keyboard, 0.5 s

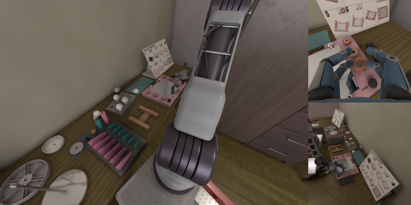R 203 480 794, -40 54 74, 88 0 48, 33, tips 18 -24 147, 18 24 147, -18 26 146, -18 -25 147. Base. Camera 571, 0 72 70, 100 0 0

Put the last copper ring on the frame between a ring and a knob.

> d9 f13 e1 middle 0 -1 0
